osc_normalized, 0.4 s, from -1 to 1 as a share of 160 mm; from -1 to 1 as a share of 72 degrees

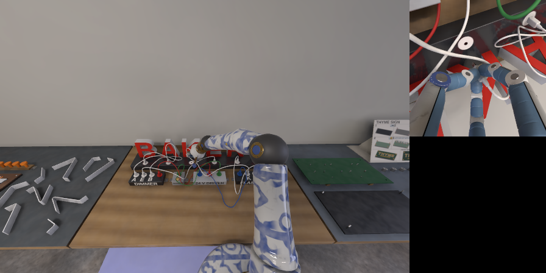R 672 213 117, 51 36 -78, 47 64 60, 3, tips 0 -5 143, 11 3 146, -11 4 146. Base. Camera 28 149 717, 82 -2 -58, -2 -100 0

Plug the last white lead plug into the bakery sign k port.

[0.024, 0.022, -0.148, 0.000, 0.000, 0.000, 0.95, 0.000, 0.000, 0.000, 0.002, -0.004, 0.003, 0.006, 0.004, 0.000, 0.000, 0.000, 0.000]
